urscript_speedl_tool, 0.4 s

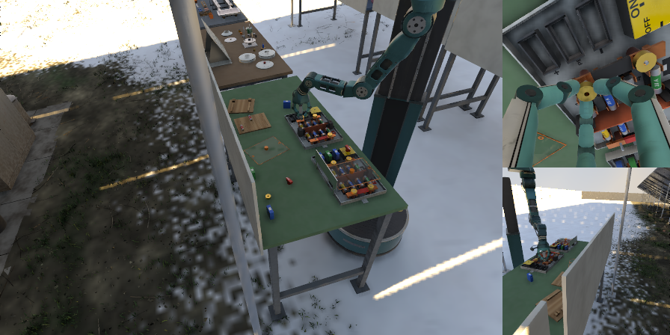R 203 976 1424, 7 100 -7, 76 -9 -65, 19, tips 0 -18 151, 16 9 151, -15 9 152. Base. Camera 1890, -6 69 72, 100 9 0

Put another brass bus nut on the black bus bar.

speedl(in_tool([0.000, -0.001, 0.015, 0.00, 0.00, 0.00]), a=5)
rq_move(247)
set_thumb([0.000, 0.000, 0.000])
set_index([0.000, 0.000, 0.002])
set_middle([0.000, 0.000, 0.000])
set_base([0.000, 0.000, 0.000])
